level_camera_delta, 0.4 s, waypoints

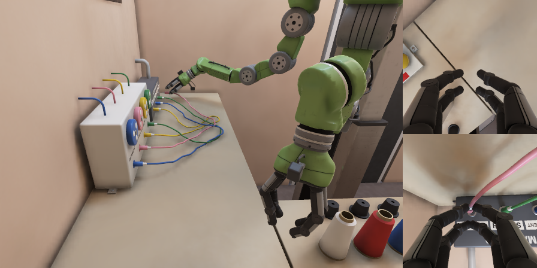R -190 403 1347, -81 59 -2, 3 0 -100, 2, tips 19 -7 146, 18 11 146, -18 6 145, -18 -4 145. L 168 337 298, -15 97 -21, -78 1 62, 24, tips 18 20 146, 18 -20 147, -18 -20 147, -18 20 146. Base. Camera 474, 1 47 89, 100 -2 0

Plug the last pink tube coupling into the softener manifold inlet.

R494507499500496500498t500516492i500475487m500480489r500521488 L500500500500500500501t500500500i500500500m500500500r500501500 B500500500
